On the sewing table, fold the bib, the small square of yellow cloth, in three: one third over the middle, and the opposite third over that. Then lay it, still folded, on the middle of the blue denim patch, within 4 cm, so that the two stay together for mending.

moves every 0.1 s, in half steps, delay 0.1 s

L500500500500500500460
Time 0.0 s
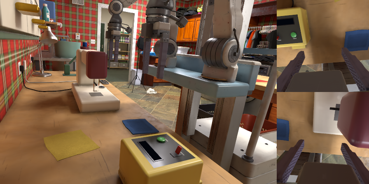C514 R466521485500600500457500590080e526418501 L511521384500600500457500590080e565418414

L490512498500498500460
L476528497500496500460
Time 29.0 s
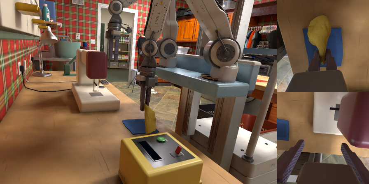C514 R466522485500600500457500590080e526418501 L510565427500600500409500458010e530431425

hold
hold
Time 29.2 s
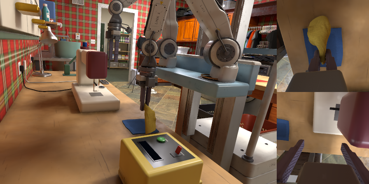C514 R466522485500600500457500590080e526418501 L510565427500600500409500458010e530431425

L496512509
L491526518
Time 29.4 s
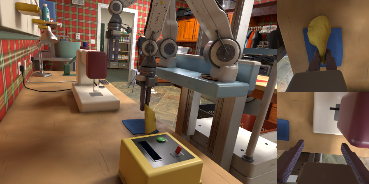C514 R466522485500600500457500590080e526418501 L510565427500600500409500458010e530431425

L485544531
L481554537498500501500
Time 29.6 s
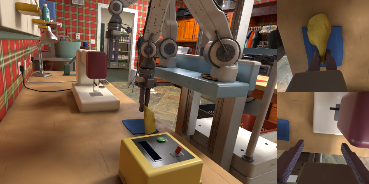C514 R466522485500600500457500590080e526418501 L509568429500600500409501458010e528432426

L477558546
L475558552
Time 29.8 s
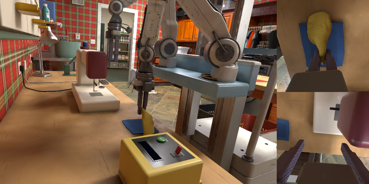C514 R466522485500600500457500590080e526418501 L507572432500600500409500458010e524436428

L474554557
L476550558
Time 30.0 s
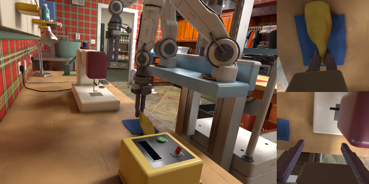C514 R466522485500600500457500590080e526418501 L505577437500600499409500458010e519440432

L479540550
L485528540
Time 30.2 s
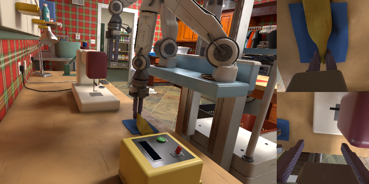C514 R466522485500600500457500590080e526418501 L503582442500600499409500458010e516445437

L490516524
hold
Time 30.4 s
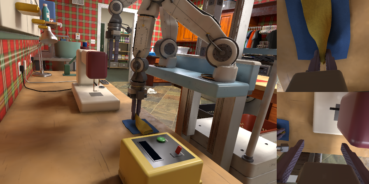C514 R466522485500600500457500590080e526418501 L501584445500600500409500458010e514448441

hold
hold
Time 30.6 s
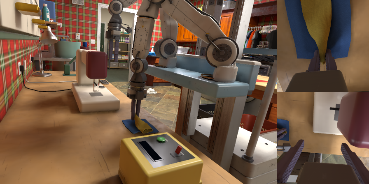C514 R466522485500600500457500590080e526418501 L501584445500600500409500458010e514449441

hold
L500498500500500500540
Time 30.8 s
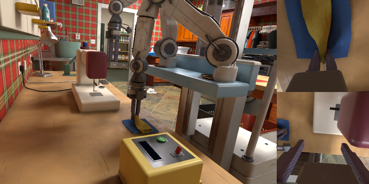C514 R466522485500600500457500590080e526418501 L501584446500600500409500458010e514449441

L500498500500500500540
L500500500500500500529
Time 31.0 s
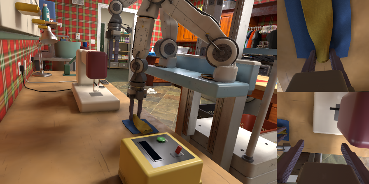C514 R466522485500600500457500590080e526418501 L501584445500600500409500458043e514449441

L500500500
hold
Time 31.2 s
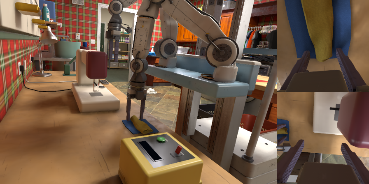C514 R466522485500600500457500590080e526418501 L501584446500600500409500458056e514449441

hold
L500480500
L500444500
